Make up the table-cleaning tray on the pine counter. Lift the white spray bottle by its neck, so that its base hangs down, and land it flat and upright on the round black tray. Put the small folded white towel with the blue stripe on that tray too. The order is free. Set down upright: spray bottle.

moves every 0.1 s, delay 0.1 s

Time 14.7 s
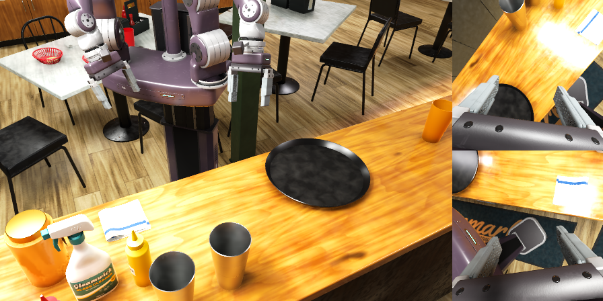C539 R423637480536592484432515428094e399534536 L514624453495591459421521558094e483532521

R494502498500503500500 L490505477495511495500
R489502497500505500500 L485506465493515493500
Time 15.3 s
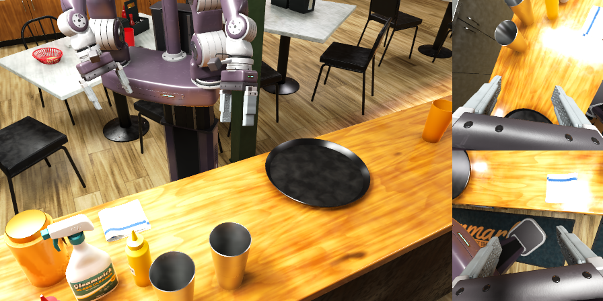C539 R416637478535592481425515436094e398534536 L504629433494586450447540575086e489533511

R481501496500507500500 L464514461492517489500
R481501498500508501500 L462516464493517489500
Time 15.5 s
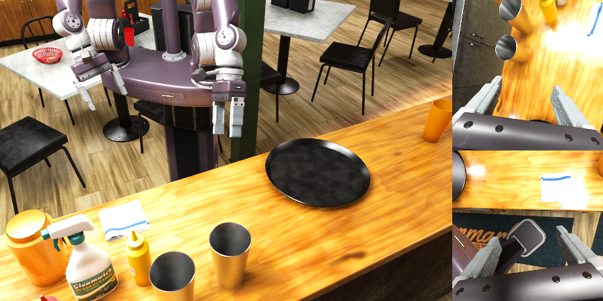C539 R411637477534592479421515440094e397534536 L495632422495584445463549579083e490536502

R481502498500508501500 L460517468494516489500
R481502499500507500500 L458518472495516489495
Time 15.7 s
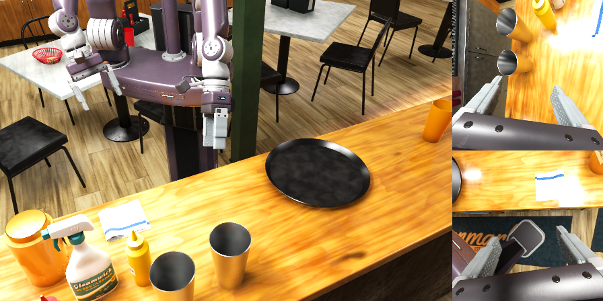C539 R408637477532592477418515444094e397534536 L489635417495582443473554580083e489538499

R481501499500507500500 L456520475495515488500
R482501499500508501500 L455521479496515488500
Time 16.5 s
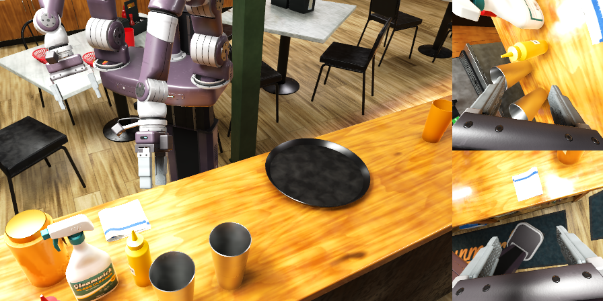C539 R393637476527592471408515463094e395534537 L451654403501578438528560575074e470553477

R482501504500507501500 L454528505499513484500
R482501504500508500500 L456528509500513484497
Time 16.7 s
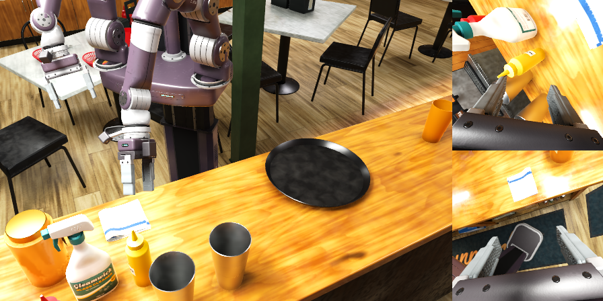C539 R388637477525592469406515469094e394534537 L438661404505577437545555570070e458559472

R482501504500508500500 L458529513500513484500
R483501504500507501500 L459529516501513484500
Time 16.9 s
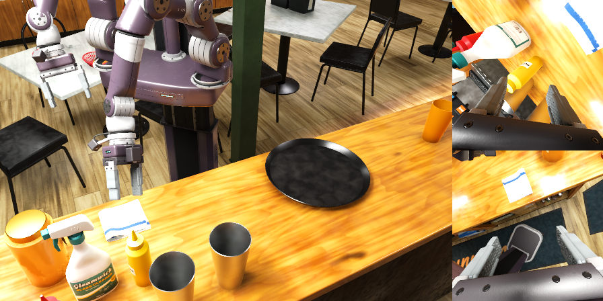C539 R384637477523592468404515475094e393534538 L430667407508577436557549566067e449565471

R483501505500507501500 L461530520501513483500
R483501506500507500500 L463529523501513482496
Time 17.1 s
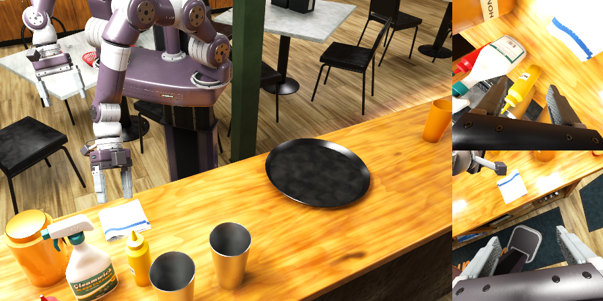C539 R380637478521592466403515480094e393534538 L421673411512576436569541560067e440571472

R483501507500508500500 L466530527501513481500
R484501507500508500500 L468530529501513481500
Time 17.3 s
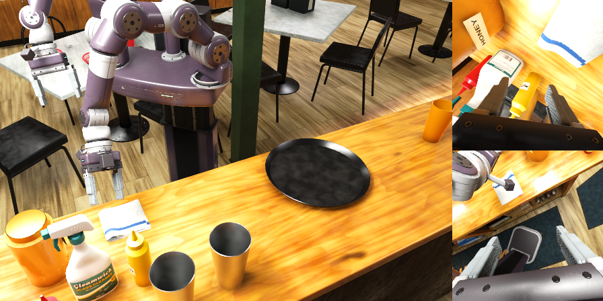C539 R377637479520592465402515485094e393534538 L414679416517574435579530554063e432577474

R485501506500507501500 L472529530502513481500
R487501506500506501500 L476528531502513481497
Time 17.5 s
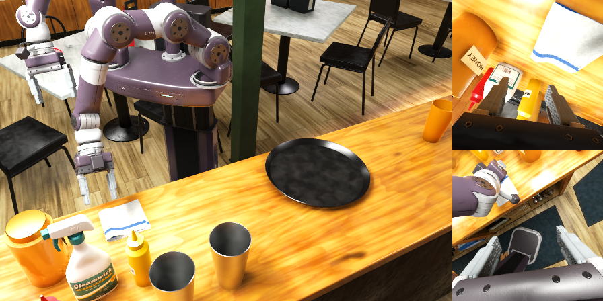C539 R373637480518592464402515490094e392534539 L407685423521572434587517546063e425585478

R490501505500505500500 L482523527502511484500
R495501504500503500500 L489515519501507489500
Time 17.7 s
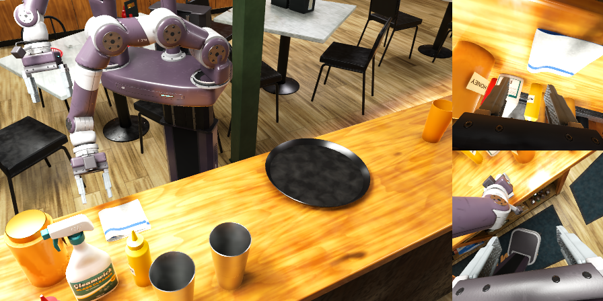C539 R371637481516592463401515494094e392534539 L404690428524570433591508540060e422588481

R498501502 L495509511500504494500
L499504504500502498500
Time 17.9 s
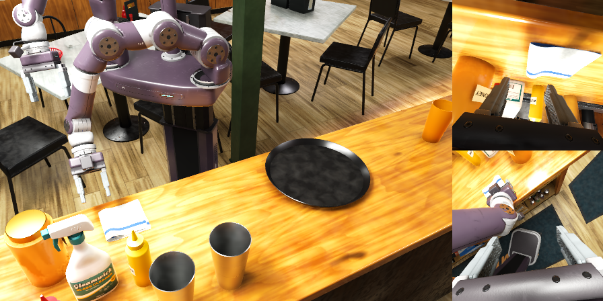C539 R370637482516592463401515495094e392534539 L402692432526568432593500536060e418594484

R502501500
L501500500
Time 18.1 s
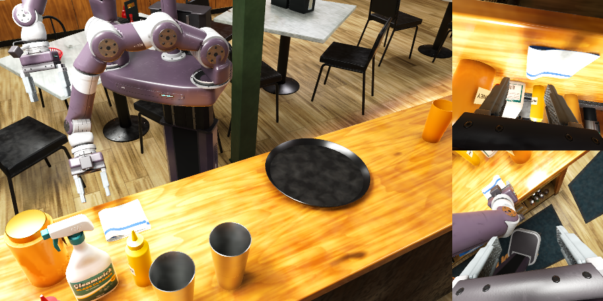C539 R370637482516592463401515495094e392534539 L401693432526568432594500535060e418594485

hold
hold
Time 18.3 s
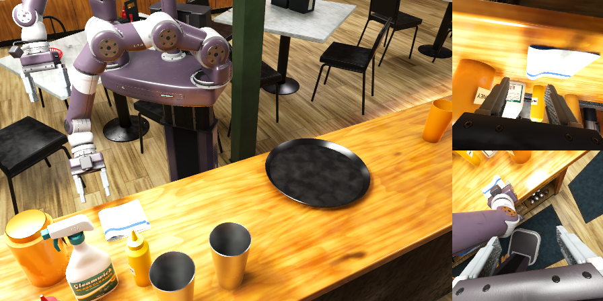C539 R370637482516592463401515495094e392534539 L401693432526568432594500535060e418594485

hold
R503501502 L502501501
hold
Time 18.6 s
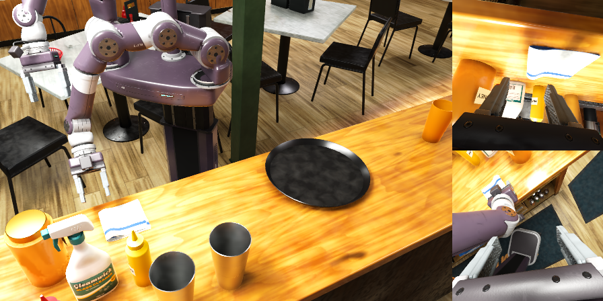C539 R370637482516592463401515495094e392534539 L401693432526568432594500535060e418594485

hold
hold
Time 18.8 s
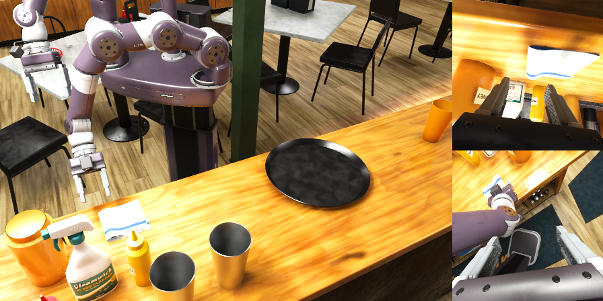C539 R370637482516592463401515495094e392534539 L402693432526568432594500535060e418594485

L502501500
L505504496500499499500
L509508490
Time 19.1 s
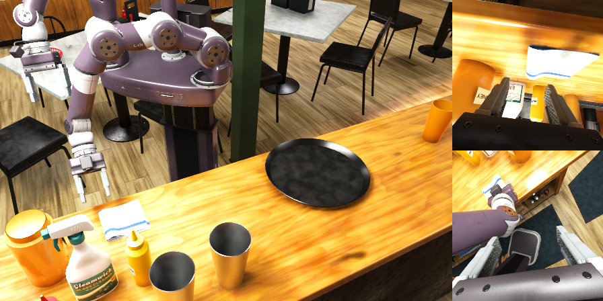C539 R370637482516592463401515495094e392534539 L402693431526568432593500536060e418595484

L513514483501498499500
L517519478501497498500
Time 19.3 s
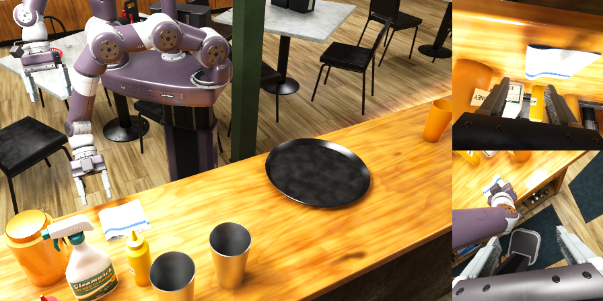C539 R370637482516592463401515495094e392534539 L403694430527568432593499536060e418596483

L516522480501497498500
L512523486500498499500
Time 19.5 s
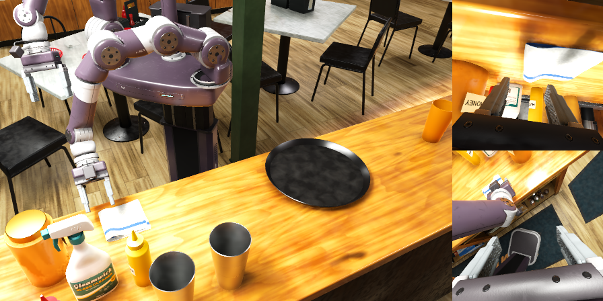C539 R370637482516592463401515495094e392534539 L407699424531568434592497539060e420602477

L507522493500499500500
L502517498
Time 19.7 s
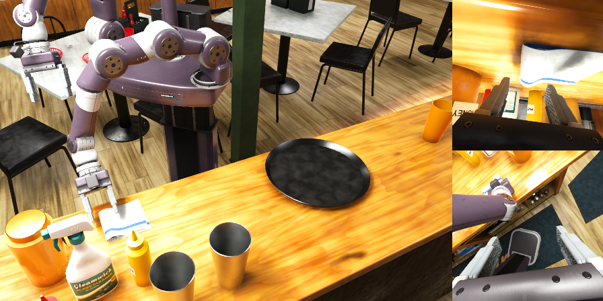C539 R370637482516592463401515495094e392534539 L409703421532568434592496540060e420604476

L501510500
hold
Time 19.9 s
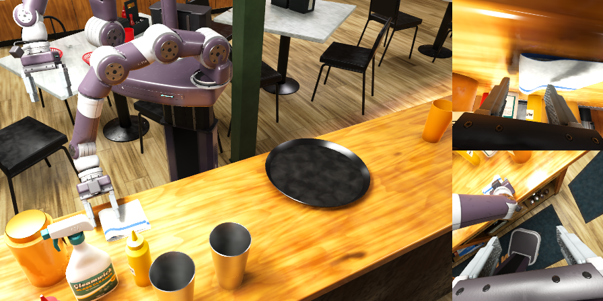C539 R370637482516592463401515495094e392534539 L409707421532568434591496540060e420609476

hold
hold
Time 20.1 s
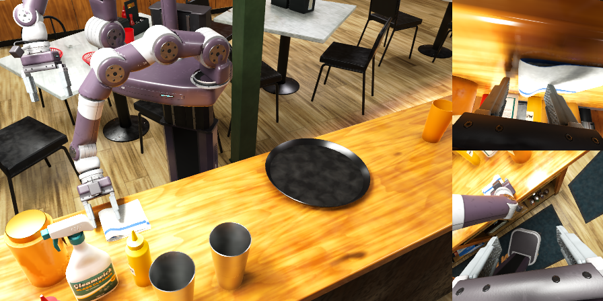C539 R370637482516592463401515495094e392534539 L409707421532568434591496540060e420609476

L501502501
L501504501
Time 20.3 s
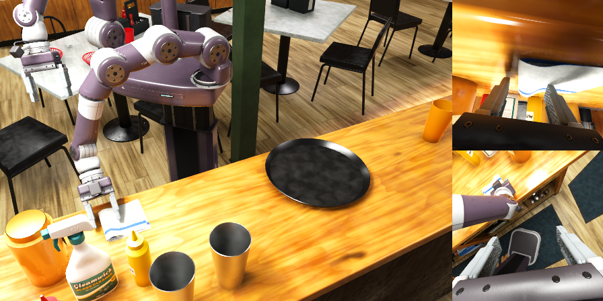C539 R370637482516592463401515495094e392534539 L409707420532568434591496540060e420609475

L501505501
L501506500
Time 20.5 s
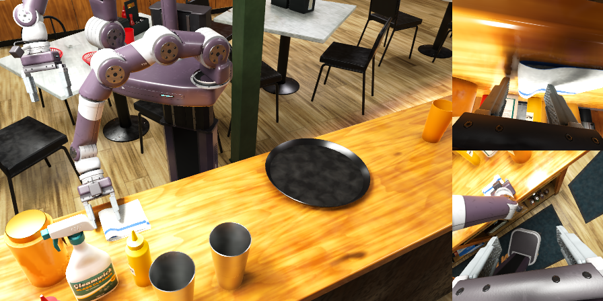C539 R370637482516592463401515495094e392534539 L409708421532568434591496540060e420609476

L501507501
L501501500
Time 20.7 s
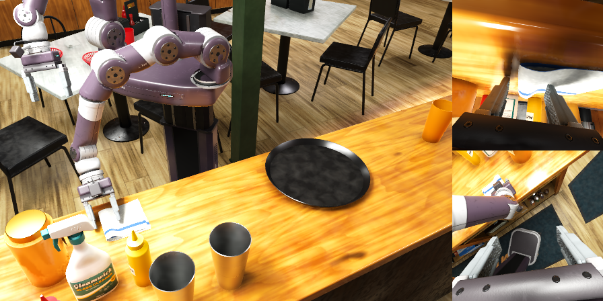C539 R370637482516592463401515495094e392534539 L409708421532568434591496540060e420610476

hold
L501501500
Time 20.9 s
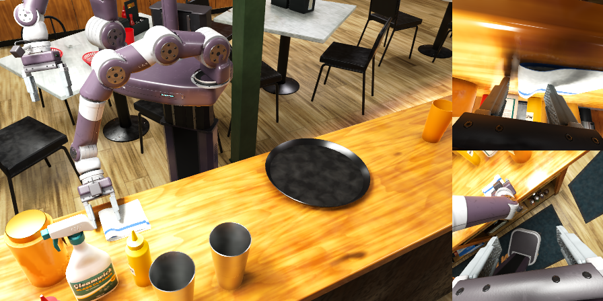C539 R370637482516592463401515495094e392534539 L409708420532568434592496540060e420610476

hold
hold
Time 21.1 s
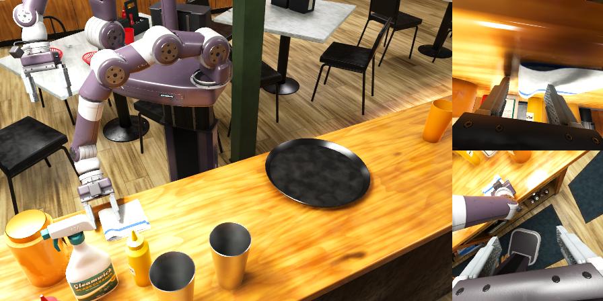C539 R370637482516592463401515495094e392534539 L409708421532568434592496540060e420610476

hold
L501503500
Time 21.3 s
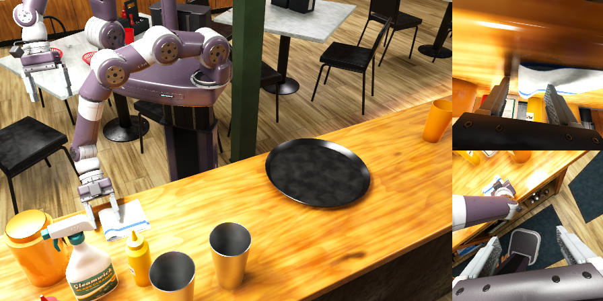C539 R370637482516592463401515495094e392534539 L409708421532568434592496540060e420610476

L501504500500500500488
L503504502
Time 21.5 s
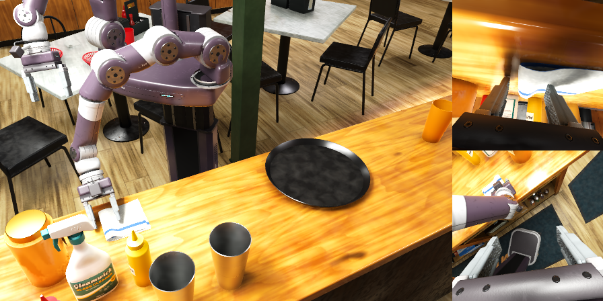C539 R370637482516592463401515495094e392534539 L409708421532568434591496540049e420610476

L505504503500500500487
L507504503501500500500
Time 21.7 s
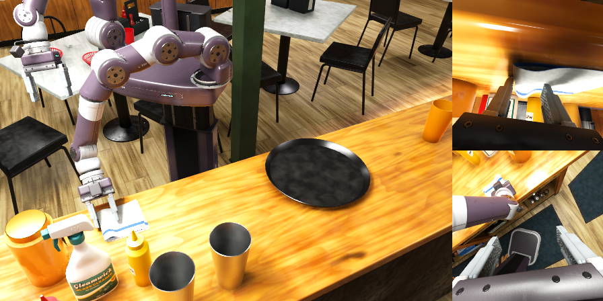C539 R370637482516592463401515495094e392534539 L410708421532568434591496540038e420610476

L507504502501500499490
L508504503501500498490
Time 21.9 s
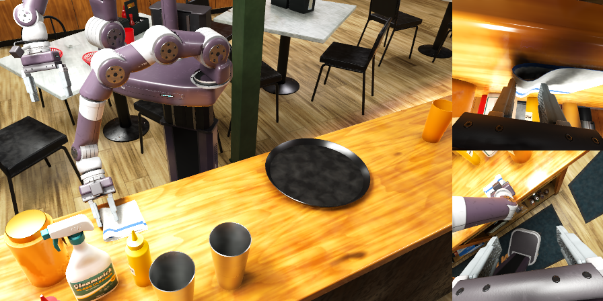C539 R370637482516592463401515495094e392534539 L411708421533568434591495540029e420609476

L509504504502500498490
L509504504502500498490
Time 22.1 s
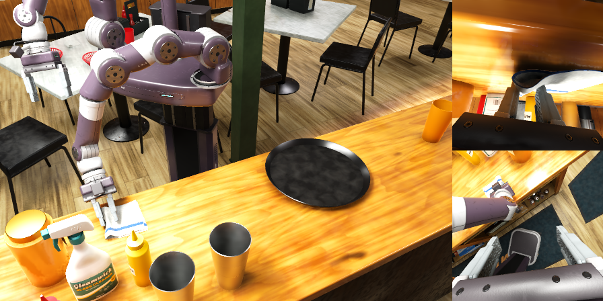C539 R370637482516592463401515495094e392534539 L412708422534567434591493540021e420609476

L508504503502500499490
L507504503501499499491
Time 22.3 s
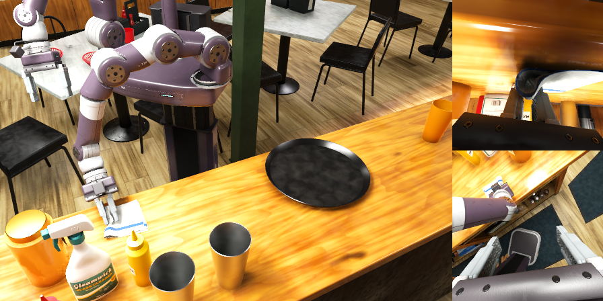C539 R370637482516592463401515495094e392534539 L413708422534568435591492540014e420609476

L506504501501499500493
L504504501501500500493
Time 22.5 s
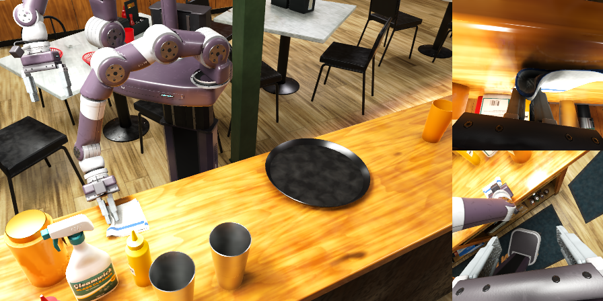C539 R370637482516592463401515495094e392534539 L413708423535568435591491540009e420609476

L504504501500500500495
L503504501500500500495
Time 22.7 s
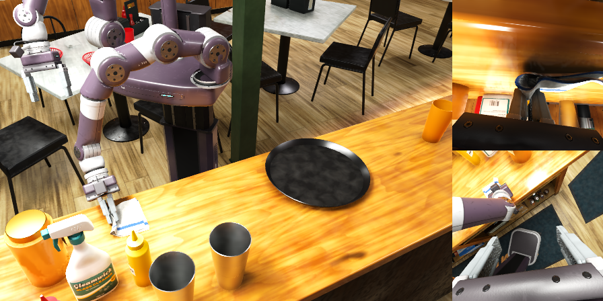C539 R370637482516592463401515495094e392534539 L414708423535568435591491540008e420609476

hold
hold
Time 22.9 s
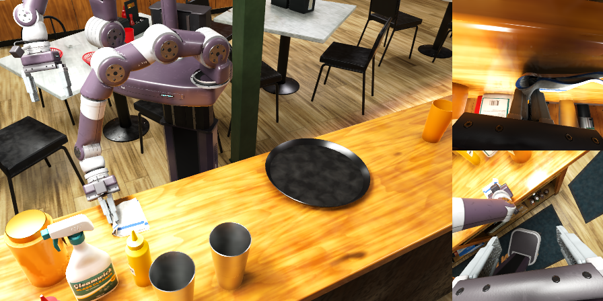C539 R370637482516592463401515495094e392534539 L414708423535567435591491540007e420609476

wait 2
L503498500
L504490500500499501500
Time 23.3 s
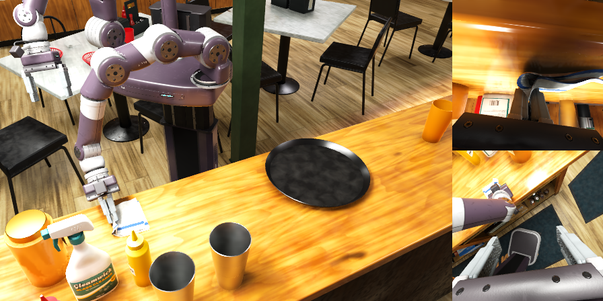C539 R370637482516592463401515495094e392534539 L414708423535567435591491540007e420608476

L506477500500499502500
L508466500499499502500
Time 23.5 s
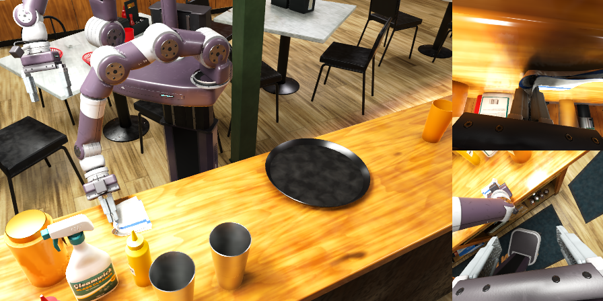C539 R370637482516592463401515495094e392534539 L414706423535568435591491540007e421606476

L514459500499499502500
L519457501499499502500
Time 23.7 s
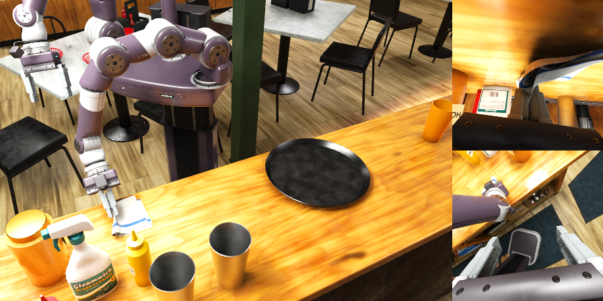C539 R370637482516592463401515495094e392534539 L415700422534568435591493541007e422599476

L523457500499498503500
L526459499499498502500
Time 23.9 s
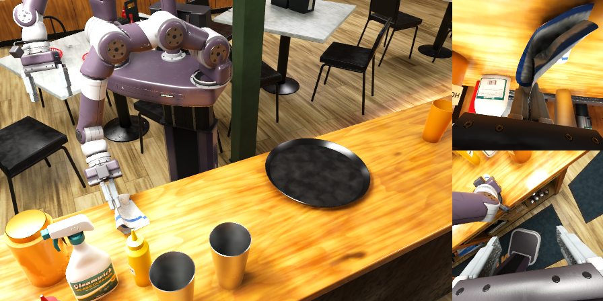C539 R370637482516592463401515495094e392534539 L420688423533568435591496541007e427585476

L526462499498498502500
L524468500
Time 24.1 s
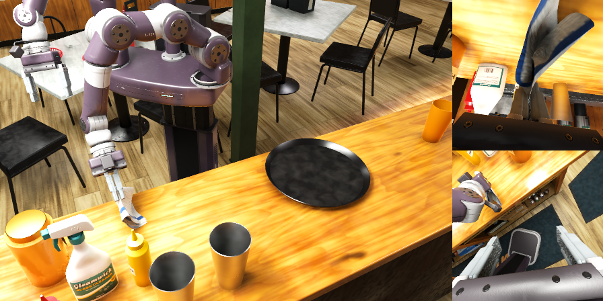C539 R370637482516592463401515495094e392534539 L425680422532569435591498542007e432576476

L519476500499499501500
L513484500
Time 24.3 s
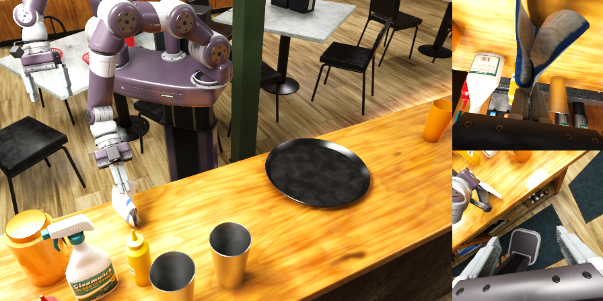C539 R370637482516592463401515495094e392534539 L429674422532568434590499543007e434573476

L507492500
hold
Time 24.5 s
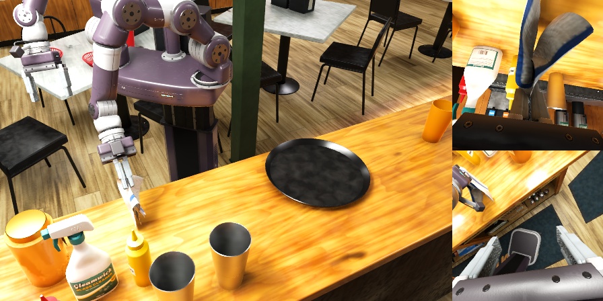C539 R370637482516592463401515495094e392534539 L432670422531568434590500543007e437569477

hold
hold
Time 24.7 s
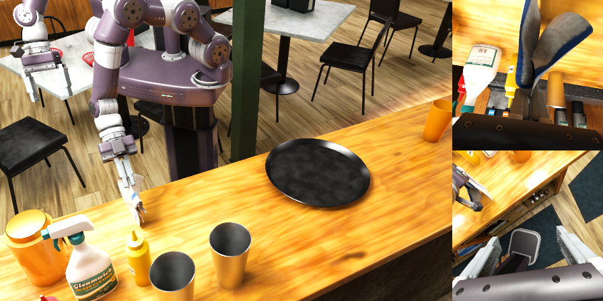C539 R370637482516592463401515495094e392534539 L432670421532568434590500543007e437569477

hold
hold
